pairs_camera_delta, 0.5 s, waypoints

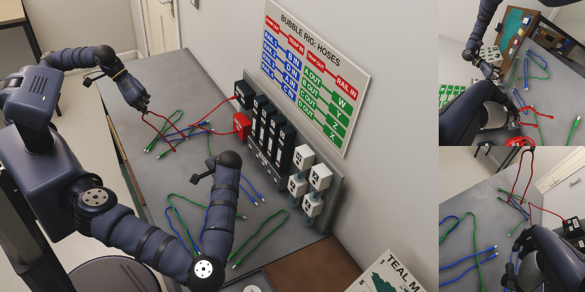R -7 115 1269, 13 66 74, -43 -64 64, 12, tips 18 28 106, 17 66 108, 7 44 74, -10 40 66, -21 39 59. L -264 -128 1355, 42 48 77, -43 -64 63, 0, tips 15 -40 126, 16 -55 127, 6 -45 63, -10 -43 56, -22 -42 51. Base. Camera 1157, 0 -71 -71

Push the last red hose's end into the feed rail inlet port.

R: position x=+0 y=+0 z=+0 grip=-1 thumb thumb_x=+0 thumb_y=+0 thumb_z=+0 index index_x=+0 index_y=+0 index_z=+0 middle middle_x=+0 middle_y=+0 middle_z=+0 ring ring_x=+0 ring_y=+0 ring_z=+0 little little_x=-1 little_y=+0 little_z=+0 | L: position x=+38 y=+80 z=-24 rotation rx=-2.5 ry=+1.1 rz=+0.5 thumb thumb_x=+3 thumb_y=-29 thumb_z=-12 index index_x=+5 index_y=+30 index_z=-13 middle middle_x=+0 middle_y=+0 middle_z=+0 ring ring_x=+0 ring_y=+0 ring_z=+0 little little_x=+0 little_y=+0 little_z=+0 | base forward=+0 left=+0 turn_left=+0.0
